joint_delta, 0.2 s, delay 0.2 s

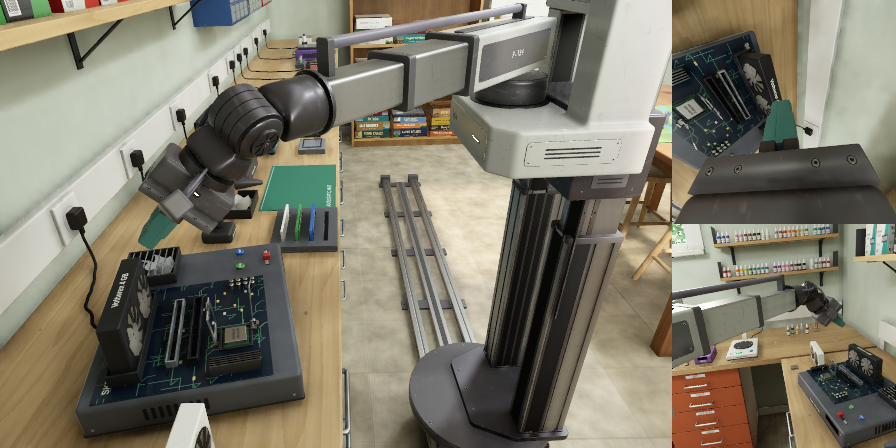R joints -44 139 134 -31 -54 135, 666 483 270, 71 10 -70, 69 10 71, 0. Torso joints 788. Camera 449 987 555, -2 -87 -49, -100 4 -3

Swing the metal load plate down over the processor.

R500500500499501501500 T452
